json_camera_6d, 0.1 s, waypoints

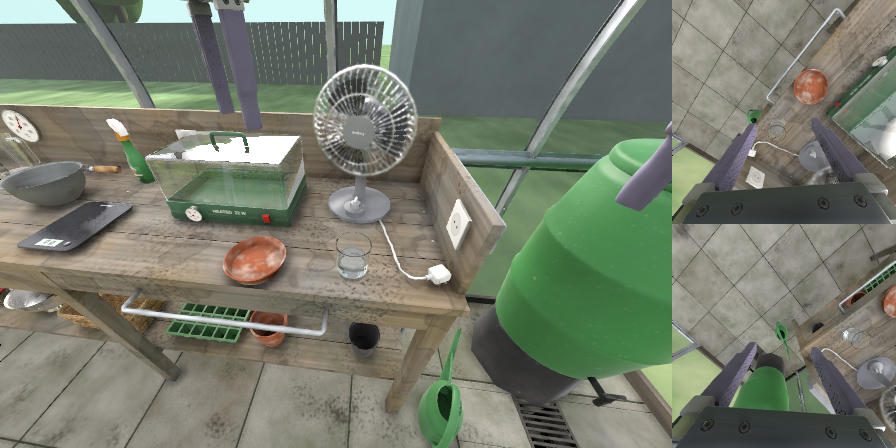R 193 1 94, 0 78 63, -62 -49 61, 80. L -120 -139 281, 0 78 63, -62 -49 61, 80. Camera 448, 0 -78 -63
{"right": {"position": [0.193, 0.001, 0.094], "rotation": [-0.786, 0.388, -0.481, -0.618, -0.494, 0.612], "gripper": 0.080}, "left": {"position": [-0.120, -0.139, 0.281], "rotation": [-0.787, 0.387, -0.480, -0.617, -0.494, 0.612], "gripper": 0.080}}

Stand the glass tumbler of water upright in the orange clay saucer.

{"right": {"position": [0.193, 0.025, 0.113], "rotation": [-0.787, 0.388, -0.480, -0.618, -0.494, 0.612], "gripper": 0.080}, "left": {"position": [-0.120, -0.115, 0.301], "rotation": [-0.787, 0.388, -0.480, -0.617, -0.494, 0.612], "gripper": 0.080}}
